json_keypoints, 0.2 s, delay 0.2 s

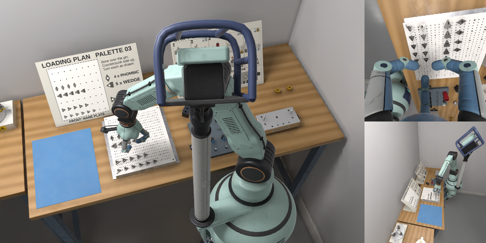R 253 375 144, 0 1 -100, 78 -62 -1, 30, tips 0 -23 133, 20 11 133, -20 11 132. Base. Camera -523 415 1409, 53 -17 -83, -31 -95 -1
{"arm": {"points": [253.1, 372.9, 264.2, 233.8, 390.2, 144.4, 272.9, 359.3, 144.0], "thumb": [0.0, -22.9, 132.8], "index": [19.8, 11.3, 132.7], "middle": [-20.1, 11.2, 132.4]}, "base": [0.0, 0.0, 0.000]}

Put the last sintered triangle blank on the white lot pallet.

{"arm": {"points": [252.2, 358.9, 282.1, 237.0, 379.9, 162.3, 268.3, 340.8, 161.9], "thumb": [0.0, -23.1, 132.2], "index": [20.0, 11.4, 132.8], "middle": [-20.4, 11.1, 132.2]}, "base": [0.0, -0.1, 0.000]}
